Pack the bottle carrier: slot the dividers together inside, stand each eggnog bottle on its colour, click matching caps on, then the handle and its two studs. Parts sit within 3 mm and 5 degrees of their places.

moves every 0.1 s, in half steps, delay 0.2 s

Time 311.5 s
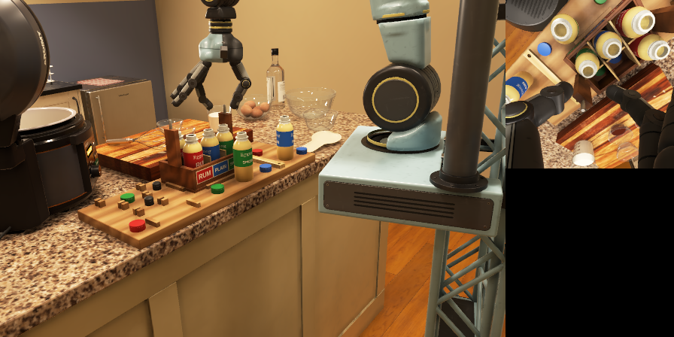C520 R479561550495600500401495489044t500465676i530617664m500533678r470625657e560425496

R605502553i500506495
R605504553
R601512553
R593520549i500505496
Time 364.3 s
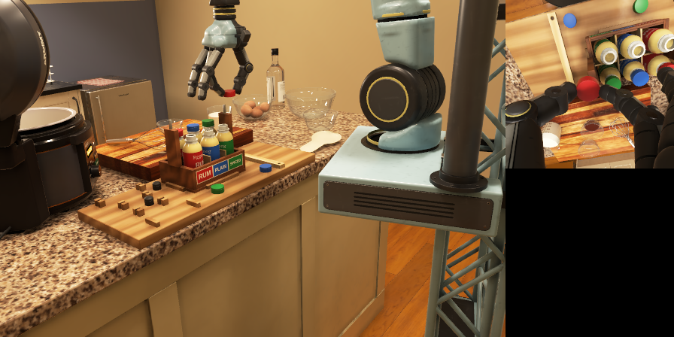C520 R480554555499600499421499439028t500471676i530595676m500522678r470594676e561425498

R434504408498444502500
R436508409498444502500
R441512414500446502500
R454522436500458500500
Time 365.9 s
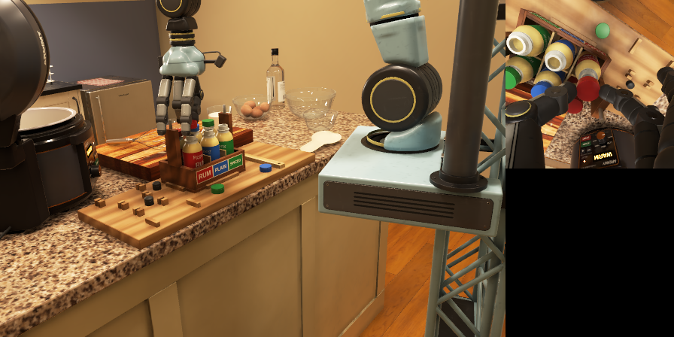C520 R458567524500600498476498403028t500471676i530595675m500522678r470594676e548428500

R500514500
hold
R500500500
hold
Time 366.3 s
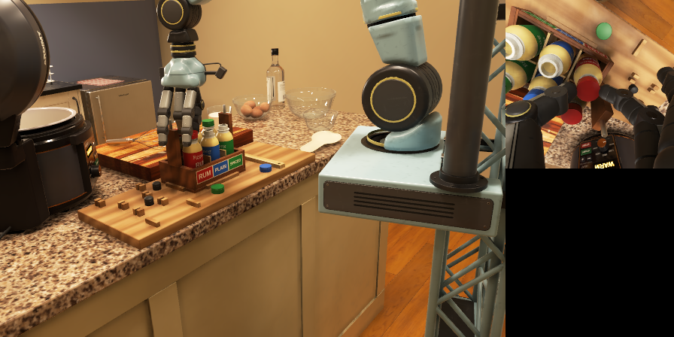C520 R458572524500600498476498403028t500471676i530595675m500522678r470594676e544429503

R500500500
R500506500
R500512500t500509498i500499501m500486495
R500510500t500503499i500499500m500495498
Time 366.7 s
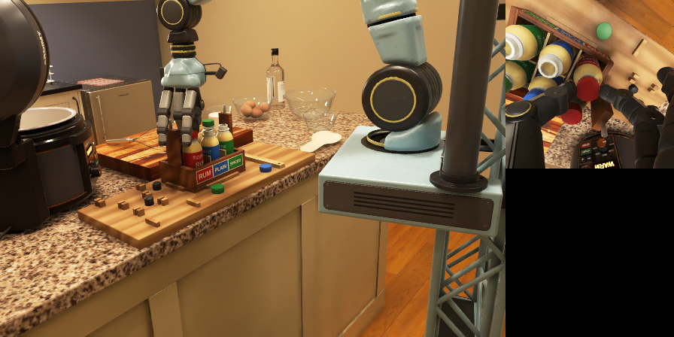C520 R458573524499600498476498403028t500471676i530595675m500522678r470594676e544429503

Rt500499500i500500499m500500501
Ri500501500m500501500
Rt500499500i500501500
Rt500499500m500501500
Rt500497500i500501499m500503500r500502499
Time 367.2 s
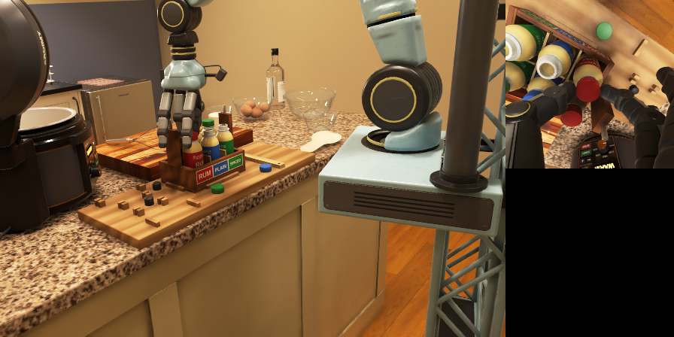C520 R458574524499600498476498403031t500470676i530595675m500524678r470594676e543430503

Rt500495500m500505500
hold
Rt500498500i500512494m500504500r500513493
Rt500501500i500515492r500517491
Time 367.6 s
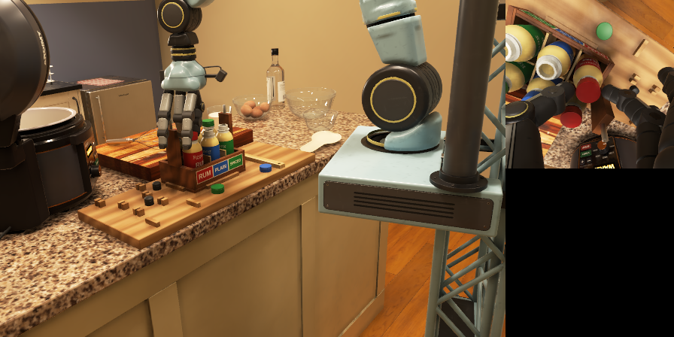C520 R458574524500600498476498403038t500466676i530596675m500528678r470596675e543430503

Ri500520488r500521487
Ri500514491r500517488
Ri500511492r500512491
Ri500508494
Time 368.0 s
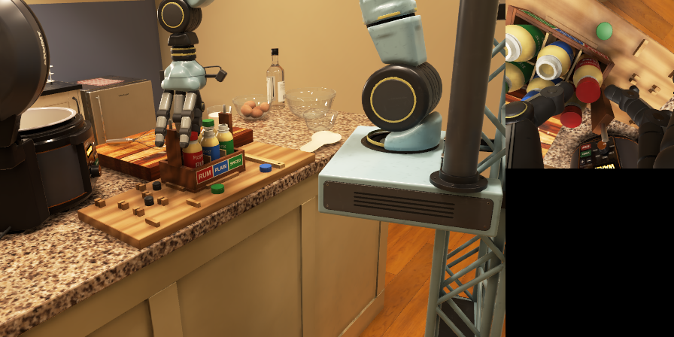C520 R458574524499600498476498403041t500466676i530614665m500531678r470615665e543430503

R502496500r500503497
R504478503500496500500i500503497r500501499
R513458506500492500500i500501499
R540452519500484500500
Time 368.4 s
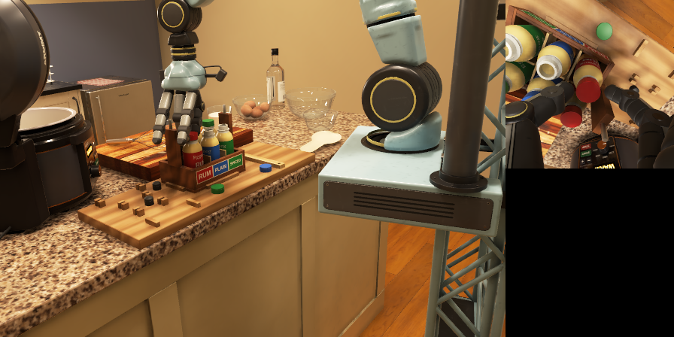C520 R458574524500600498476498403041t500466676i530624658m500531678r470623658e543430503

R568458531500478500500
R588476543500474500500
R596492546500474500500
R596506546500474498500
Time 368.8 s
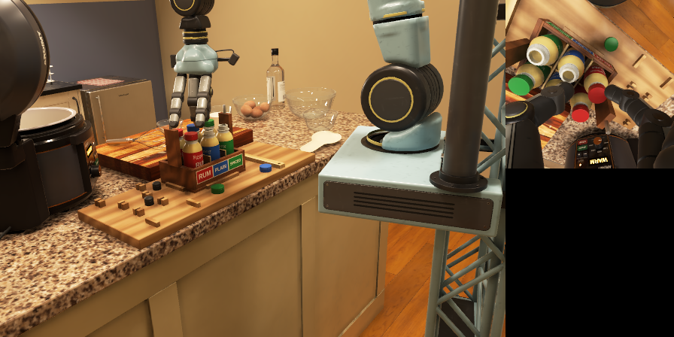C520 R468565529499600498489498401041t500466676i530625657m500531678r470625657e553427499

R596514546500474498500
R594528544500474498500
R591542541500474498500
R577560537502474498500
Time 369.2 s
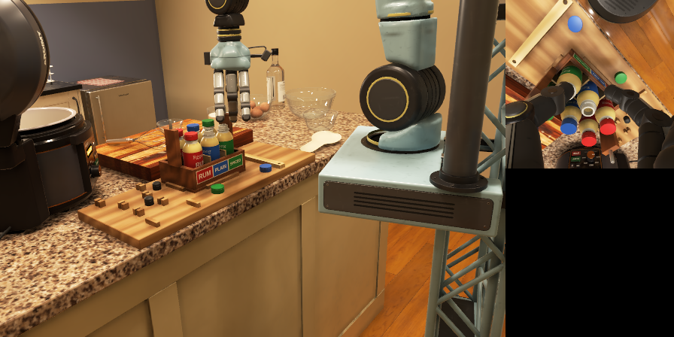C520 R487566538499600498508498400041t500466676i530625657m500531678r470625657e564425494

R564574531502474498500
R543588521502474500500
R526594512500476500500
R511584506500484498500
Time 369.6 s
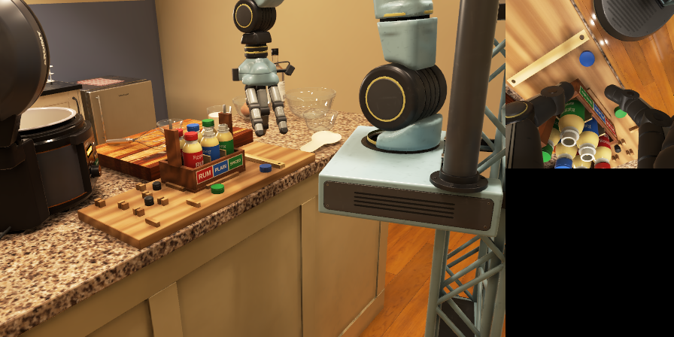C520 R502579545500600498527498404041t500466676i530625657m500531678r470624657e564425496

R504564501
R500534498502498500500
hold
hold
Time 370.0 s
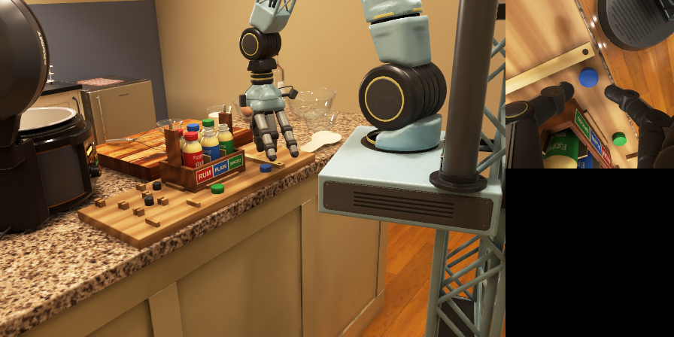C520 R505595546501600498536497407041t500466676i530625657m500531678r470624657e553428509

hold
R498516502
R498534502
R498548500
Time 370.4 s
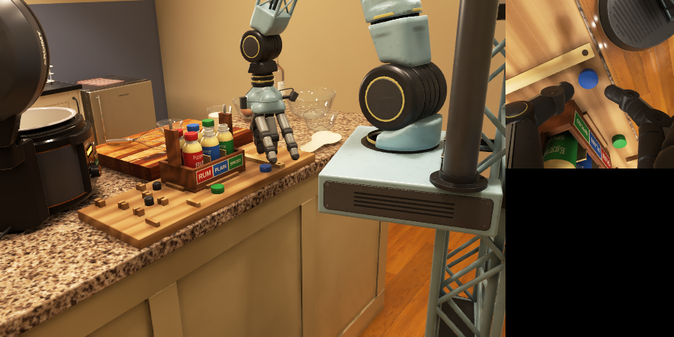C520 R505596546501600498536498407041t500466676i530625657m500531678r470624657e552428510

R500548500
R502530498
R500510500
hold
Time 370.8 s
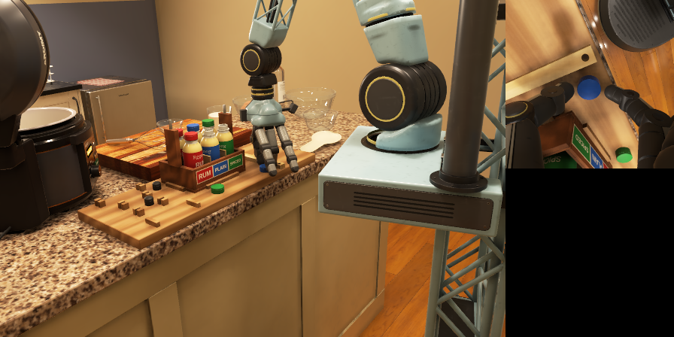C520 R505605546501600498536498407041t500466676i530625657m500531678r470624657e546432516

hold
Rt500501500m500498500
R500502500t500504500m500495500
hold
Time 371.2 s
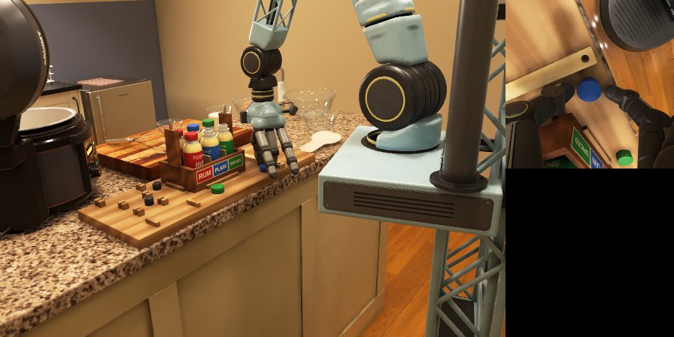C520 R504605546501600498536498407041t500467676i530625657m500531678r470624657e545432517

Rt500504500m500495500
Rt500505500
hold
Rt500505500
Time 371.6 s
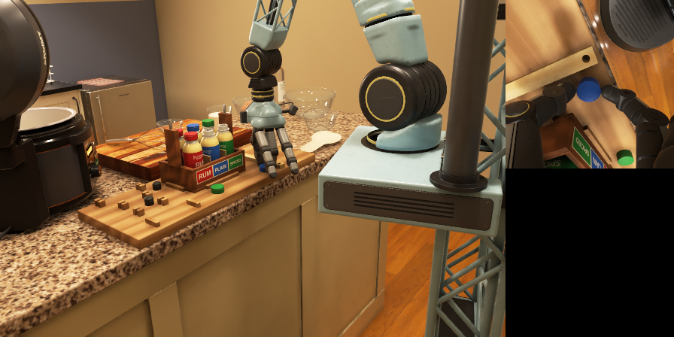C520 R504605547500600499536499407034t500469676i530625657m500525678r470624657e545432517

Rt500505499i500498501m500492498r500498501
Rt500510497i500493506m500484495r500493506
Rt500515495i500493506m500478492r500493506
Ri500492506r500492506
Rt500515495i500492506r500492506
R500498498i500492506r500492506
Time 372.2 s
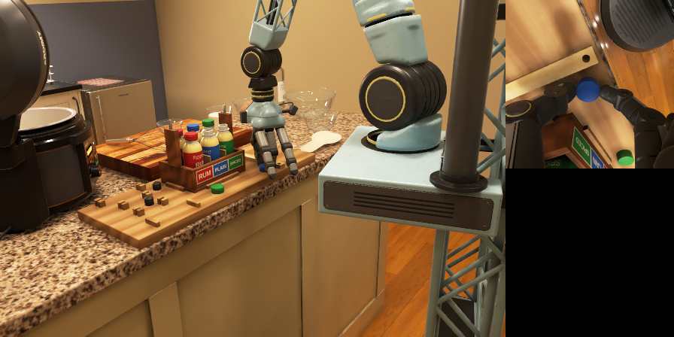C520 R504605547500600499536499407029t500471676i530620661m500522678r470619661e545432517

R500480498t500514496i500492505r500492505
R500456500500502500500i500492505r500492505
R496426499500510500500i500492505r500492505
R488408496500518500500i500492505m500481493r500492505
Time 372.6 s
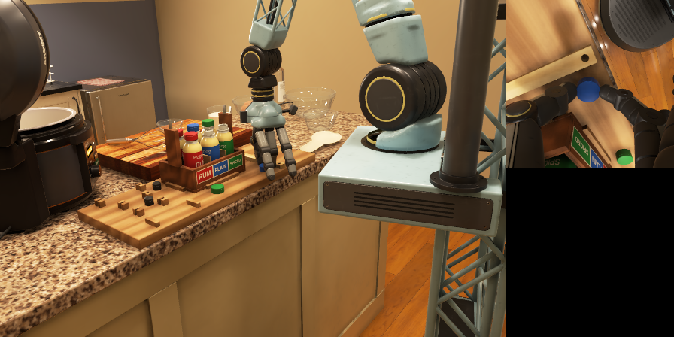C520 R504604546501600498536498407028t500471676i530610668m500522678r470610668e546432516

R475402492498520500500i500492504r500492504
R461406488498522500500t500513496
R444414485498522500500
R430422481500522500500i500497501r500497501
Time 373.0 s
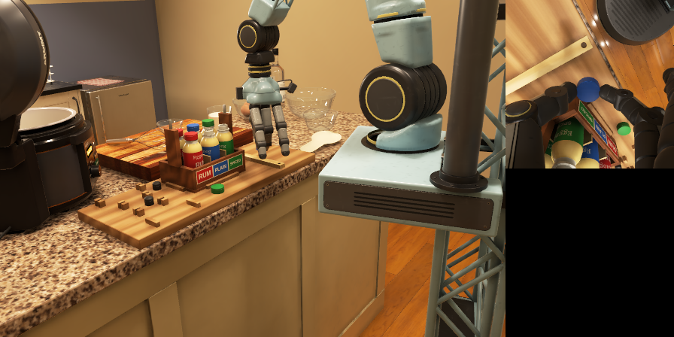C520 R502587545500600499527499404028t500471676i530600674m500522678r470600674e558426503

R421436477500522500500
R413446476498522500500
R409454475498522500500
R413458476498520500500
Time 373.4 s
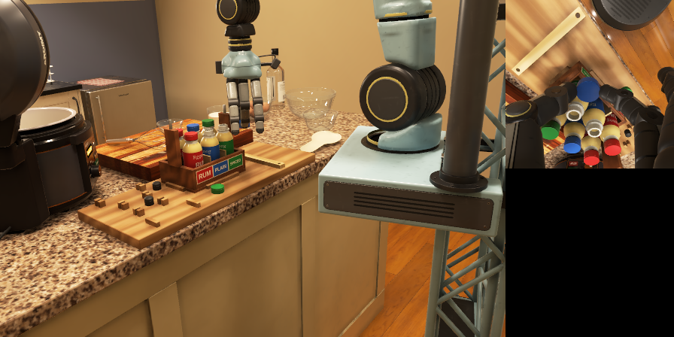C520 R489570542500600499511499401028t500471676i530596676m500522678r470596676e562425496

R427466476500516500500
R446474483500512500500
R471486491500508502500
R490494496
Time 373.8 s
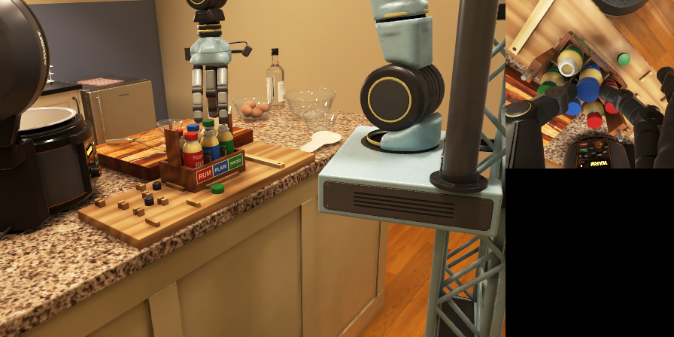C520 R472562537500600498497498400028t500471676i530595676m500522678r470595676e557426498

hold
hold
R500518502
R502536502
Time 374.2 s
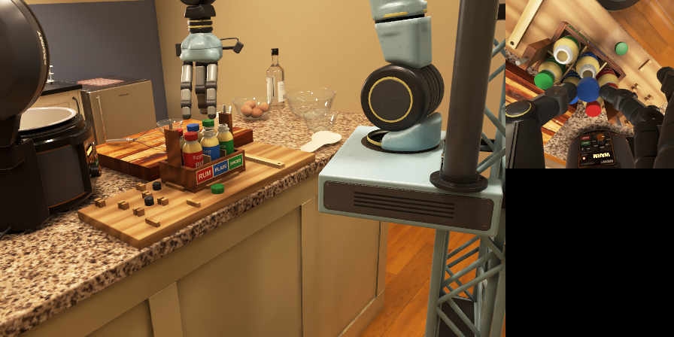C520 R468559535500600498493498400028t500471676i530595676m500522678r470595676e556426498

R502550500
R500552500
R502544498
R500530500
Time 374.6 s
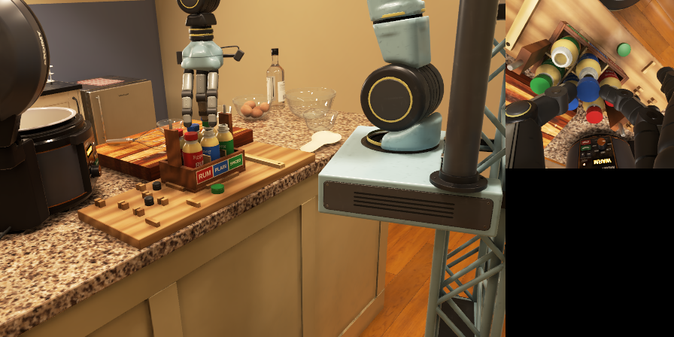C520 R468566536500600498493498400028t500471676i530595676m500522678r470595676e553427500

R502514500
hold
hold
hold
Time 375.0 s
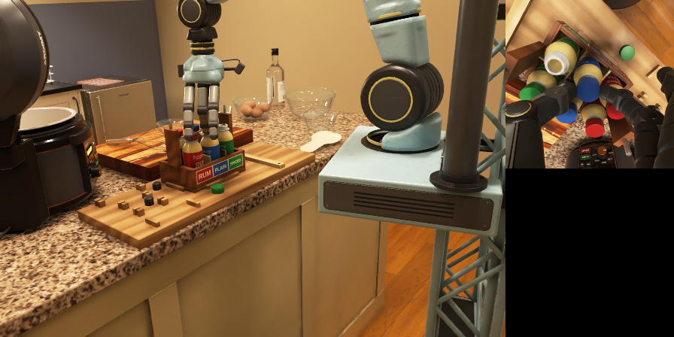C520 R468572536500600498493498400028t500471676i530595676m500522678r470595676e549428503

R500506500
R500514500t500510497m500486495
Rt500503499m500495499
Rt500499500m500500501
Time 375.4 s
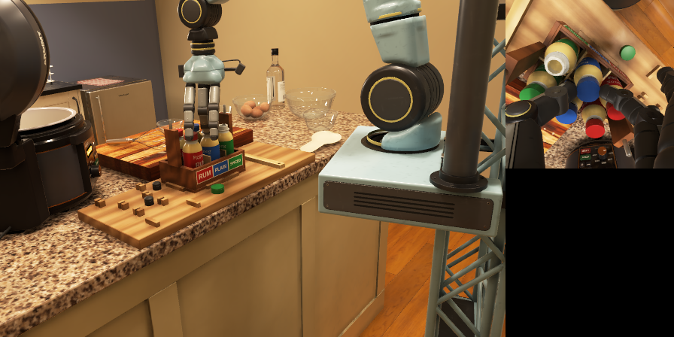C520 R468573536499600498493498400028t500471676i530595676m500522678r470595676e549428503

R500504500m500500501
Rt500499500m500501500
Rt500499500
Rt500497500m500502499
